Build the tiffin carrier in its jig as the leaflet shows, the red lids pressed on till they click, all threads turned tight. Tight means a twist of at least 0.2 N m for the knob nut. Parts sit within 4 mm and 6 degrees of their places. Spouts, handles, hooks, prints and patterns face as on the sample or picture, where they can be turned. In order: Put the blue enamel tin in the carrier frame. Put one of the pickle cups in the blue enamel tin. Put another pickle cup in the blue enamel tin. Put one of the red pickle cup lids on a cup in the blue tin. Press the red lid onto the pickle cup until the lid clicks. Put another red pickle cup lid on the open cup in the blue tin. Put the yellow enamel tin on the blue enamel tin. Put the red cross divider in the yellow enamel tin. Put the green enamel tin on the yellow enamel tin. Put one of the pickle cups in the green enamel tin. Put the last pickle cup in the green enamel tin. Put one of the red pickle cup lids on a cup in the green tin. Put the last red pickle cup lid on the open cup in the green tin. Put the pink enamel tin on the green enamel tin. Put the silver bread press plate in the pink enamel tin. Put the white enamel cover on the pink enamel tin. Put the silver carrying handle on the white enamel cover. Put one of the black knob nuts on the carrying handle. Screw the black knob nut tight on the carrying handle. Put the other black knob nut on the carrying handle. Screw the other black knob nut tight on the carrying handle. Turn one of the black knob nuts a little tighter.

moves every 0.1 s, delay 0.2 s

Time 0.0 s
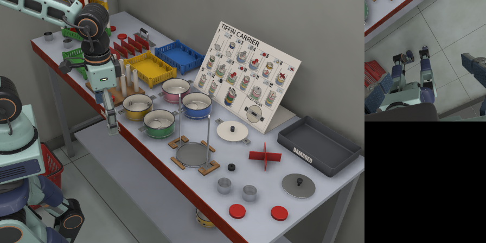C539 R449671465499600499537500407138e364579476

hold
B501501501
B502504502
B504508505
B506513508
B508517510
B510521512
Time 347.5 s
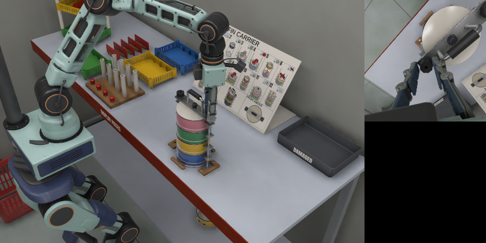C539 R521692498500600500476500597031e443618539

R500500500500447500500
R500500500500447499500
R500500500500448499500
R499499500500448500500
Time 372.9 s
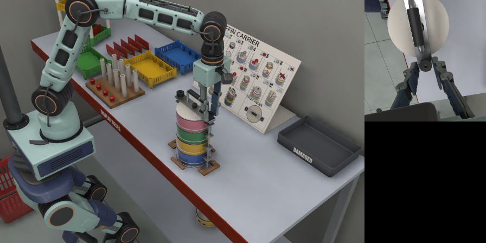C539 R521692498500600500574501568031e435612515

hold
hold
hold
hold
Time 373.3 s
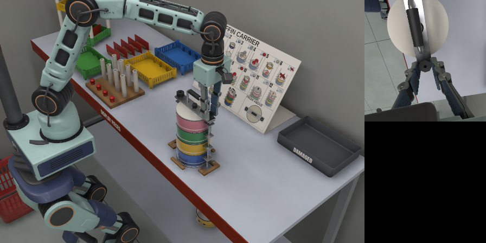C539 R521692498500600500573500568025e435612515

hold
R499500499500502500500
R499500499500518500500
R499500499500538500500
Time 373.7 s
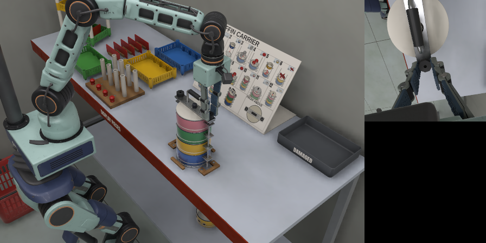C539 R521692498500600500574500568024e435612515

R499500499500550500500
R500500499500554500500
R500500499501553500500
R500500499501553500500
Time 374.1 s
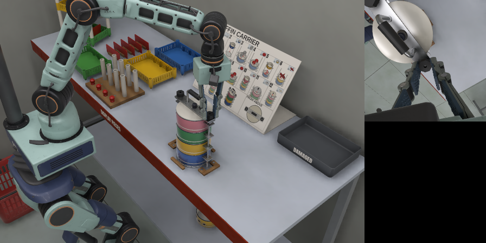C539 R521692498500600499600500508024e435612518

R500500499500552500500
R500500499500552500500
R500500499500553500500
R500500499500553501500
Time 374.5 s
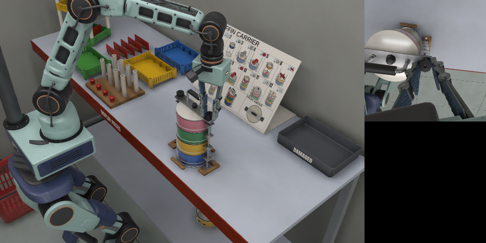C539 R521692498500600500582500443024e435612520

R501500499501553501500
R501500499501553500500
R501500499500553500500
R501499499500553500500
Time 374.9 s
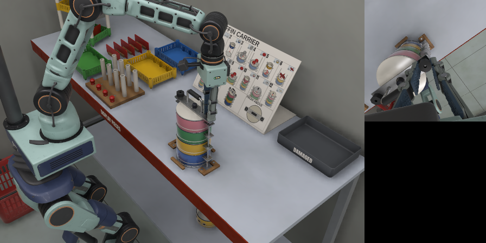C539 R521692498499600500518500402024e436613522

R501499499500552500500
R500499499500553500500e502501511
R500499498500553500500
R501500498500552500500
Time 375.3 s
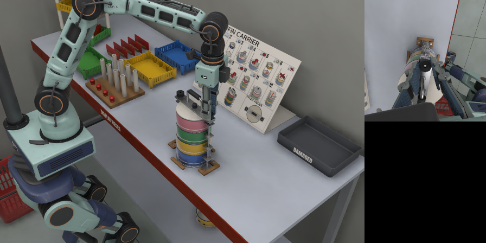C539 R521692498499600500443500418024e437613525

R500500498500553500500
R500500498500552500500
R500500498500553500500
R500500498500552500500
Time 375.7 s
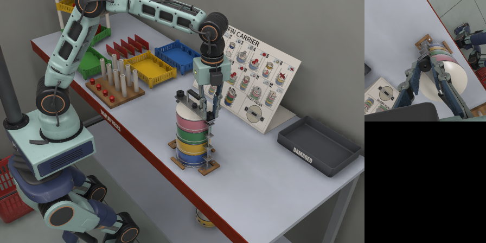C539 R521692498500600500401500483024e439614529

R500500499500553501500
R500500499500553501500
R500500498500552501500
R500500498500553501500
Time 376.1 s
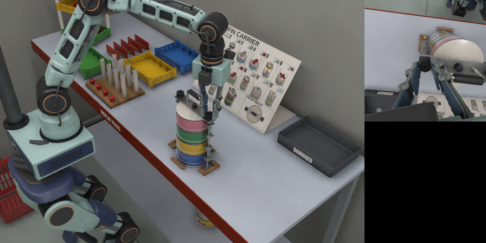C539 R521692498500600500418500557024e440615533

R500500499500553501500
R500500499500551501500
R500500499500535500500
hold
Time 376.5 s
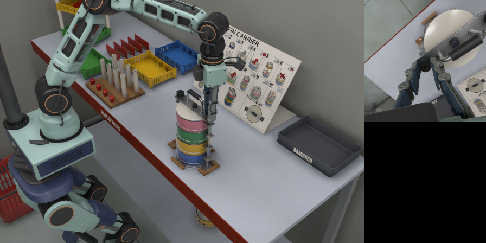C539 R521692498500600499482501598024e442617538

R500500499500504500500
hold
hold
R500500499501507500500
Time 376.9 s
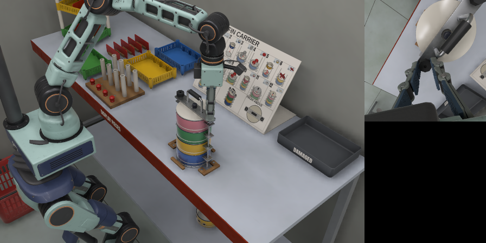C539 R521692498500600499503501600024e443618540

R500500499501513500500
R500500499500510500500
hold
hold
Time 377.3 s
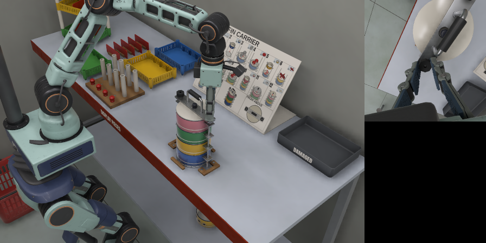C539 R521692498500600499514501599024e443618540

R500500499500502500510
R500500499500501500506
hold
hold
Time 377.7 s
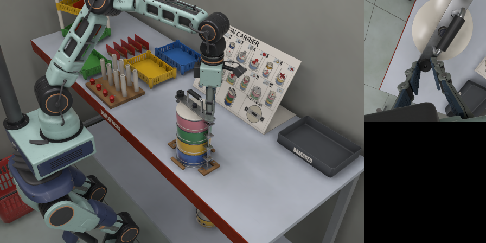C539 R521692498499600499516501599029e443618540

R500500501501497500500
R500500500500479500500
R500500500500459499500
R500500500500449499500
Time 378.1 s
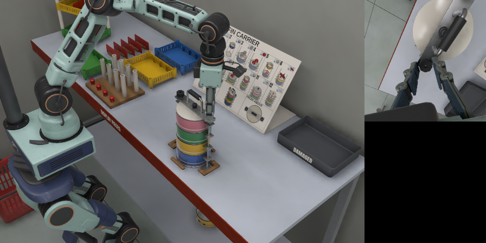C539 R521692498499600500510500599031e444618540

R499499500500447500500
R500500500500448500500
R500500500500448500500
R500500500499447499500
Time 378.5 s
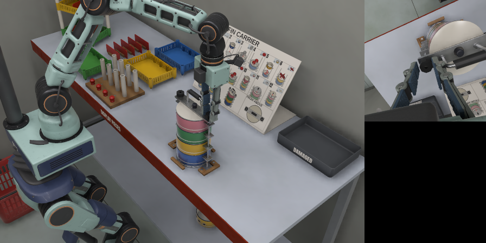C539 R521692498499600500440500580031e441616536

R500499500500447499500
R500499500500448500500
R500500500500452500500
R500500501500469500500
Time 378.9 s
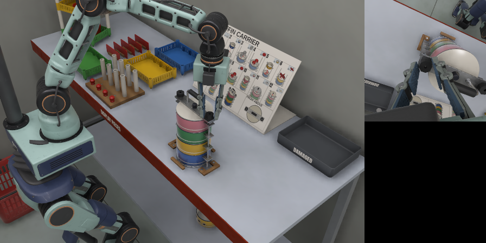C539 R521691498500600500401500514031e439614531

hold
hold
R500500500500500500500
hold
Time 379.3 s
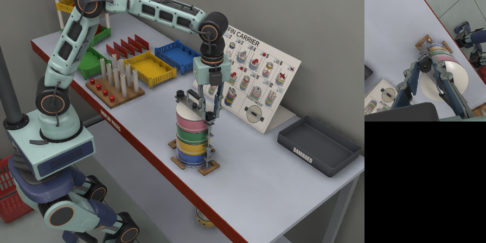C539 R521692498500600500403500477031e439614529

hold
R500496501500498500500
R499491501500494500500
R498484502500489500500
R497479503500486500500
R496476504500483500500
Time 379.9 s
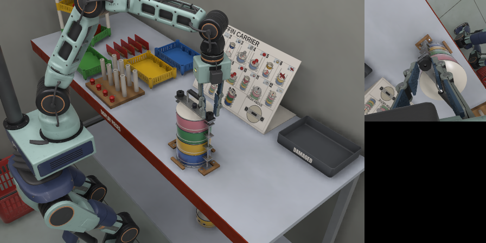C539 R521690498500600500404500473031e438614529

R496474505500482500500
R495476507500481500500
R494479509500481500500
R492482510500481500500
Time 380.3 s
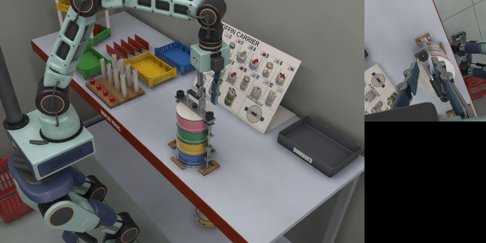C539 R519680500500600500413500451031e435612528

R490485512500481500500
R488489514500482500500
R487491516500482500500
R486494518500481501500
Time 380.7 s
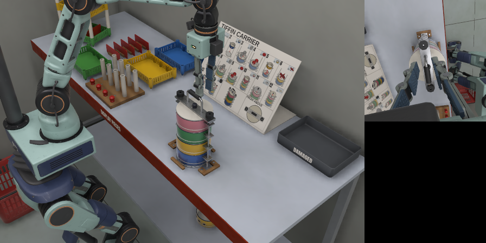C539 R516671504500600500431500428031e431610527

R485497520500482501500
R484499522501481500500
R483500521500481500500
R484503520500482500500
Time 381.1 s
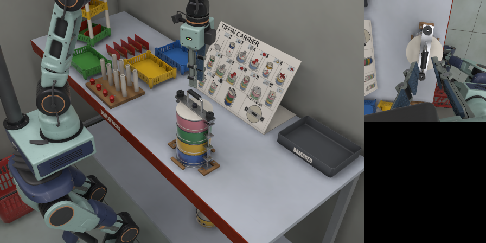C539 R510669512500600500453500411031e423607528

R486507519500482500500
R487510516500482501500
R488513514501482501500
R491516512501483500500
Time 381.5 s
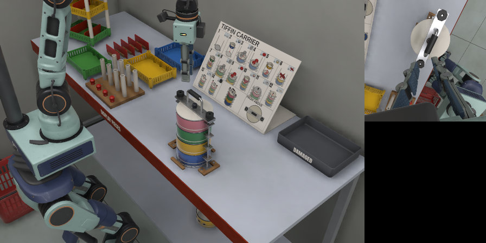C539 R503670521500600500480500402031e415604527

R493516509500485500500
R495512506500490500500
R498508503500494500500
hold
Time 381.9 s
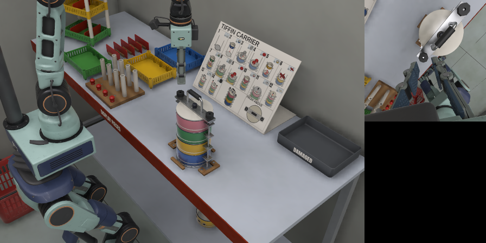C539 R499676526500600500506500400031e411604527

R500501501
hold
R500500500
R500501500
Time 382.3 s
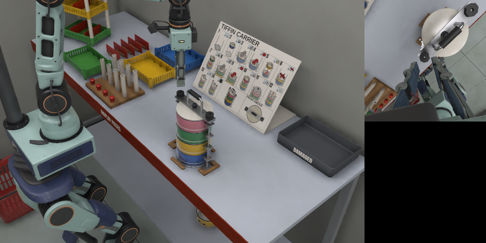C539 R498679527499600500511500401031e410604527

R501507500500498500500
R501515501
R501521501500498500500
R500524500
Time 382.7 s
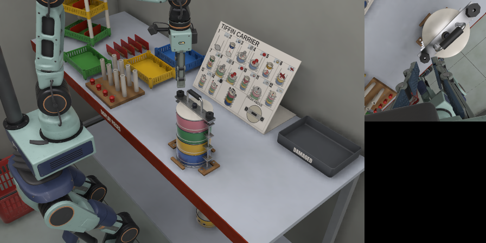C539 R499681527500600500513500401031e410604527

R500520500
R500514500
R500507500
hold
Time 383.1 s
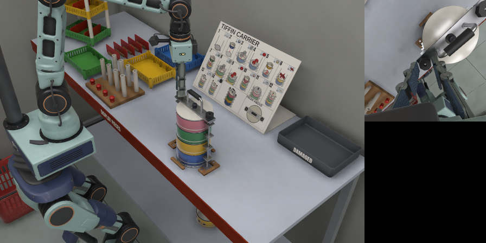C539 R499690527499600500514500401031e412604527

hold
R500500500500501500469
hold
R500500500500500500500
hold
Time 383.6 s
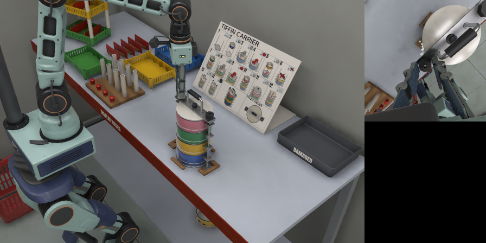C539 R499691527500600500513500401029e412604527

hold
hold
R500500500500503500500
R500500500500521500500
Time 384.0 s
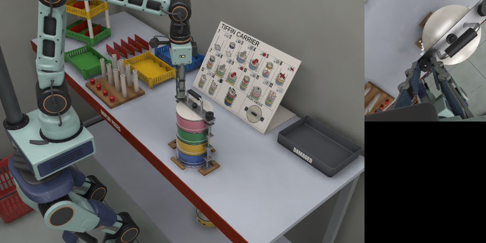C539 R499691527500600500513500401024e412604527

R500500500500541500500
R500500500500550500500
R500500500500551500500
R500500500501552501500
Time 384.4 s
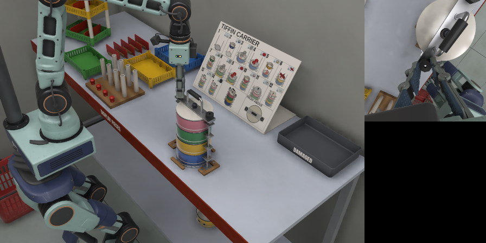C539 R499691527500600500482500402024e412604527

R500500500501552501500
R500500501501551501500
R500500501500551501500
R500500501500553501500
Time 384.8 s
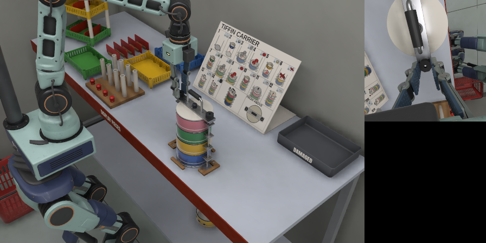C539 R498691527500600500419500442024e412604528

R500500501501552501500
R500500500501551501500
R500500500501551501500
R500500501501552501500
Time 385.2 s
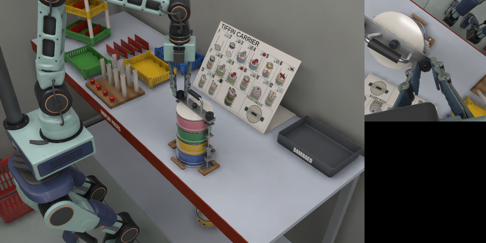C539 R498691527500600500401500515024e412604528

R500500501500551501500
R500500500500539501500
R501500500501525501500
R501500500501519500500
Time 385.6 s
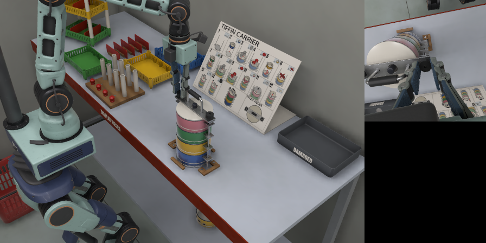C539 R498691527500600500443500582024e411604529

R501500500501518500500
R501500500501518500500
R500500500500497500500
hold
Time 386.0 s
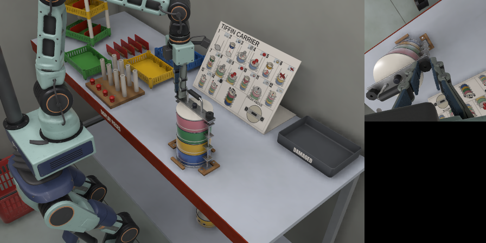C539 R498691527500600500465500594024e412604529

hold
hold
hold
R500500500500503500500
R500500500500506500500
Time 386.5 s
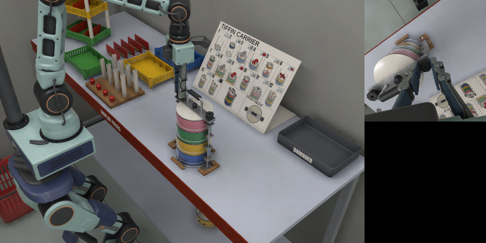C539 R498691527500600500464500593024e412604529

R500500500500506500500
hold
hold
R500500500500501500510
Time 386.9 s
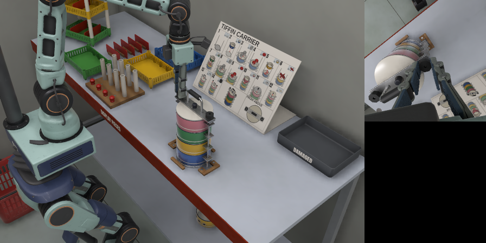C539 R498691527500600500468500595024e411604529

R500500500500501500509
hold
hold
R500499500
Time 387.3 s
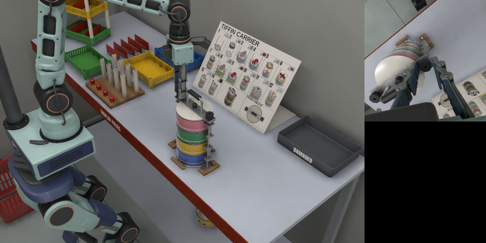C539 R498691527500600500469500595034e411604529

R500492500
R500483500
R500470502
R499462506
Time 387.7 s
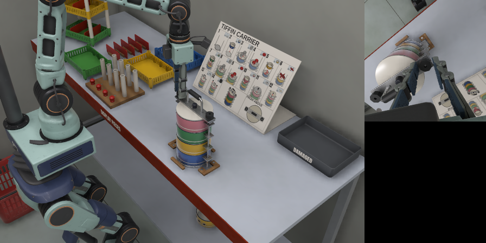C539 R498689527500600500470500595033e411604528

R497462518
R496469531
R496476537
R496483535
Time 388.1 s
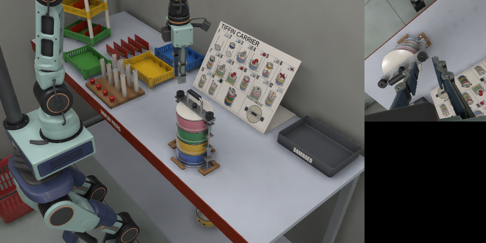C539 R498675531500600500470500595033e409603528

R497489526
R498493517
R499497507
R500499502
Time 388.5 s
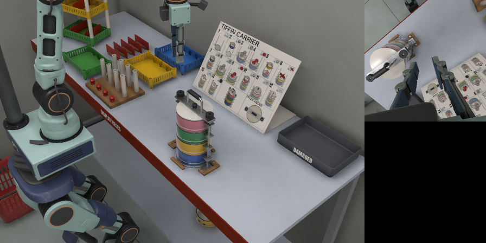C539 R496666546500600499470501595033e410604531

hold
hold
hold
hold
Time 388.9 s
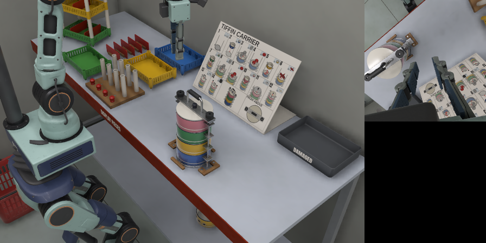C539 R496666547500600500470500595033e410604531

hold
hold
hold
hold
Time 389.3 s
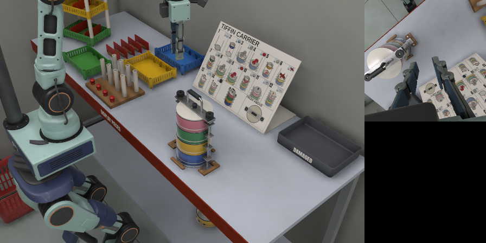C539 R496666547500600500470500595033e410604531

hold
hold
hold
hold
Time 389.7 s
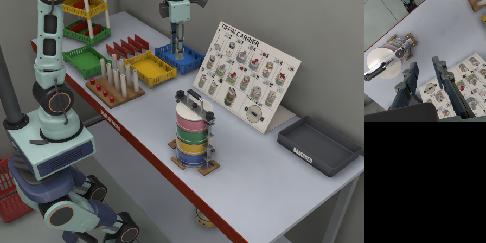C539 R496666547500600500470500595033e410604531

done
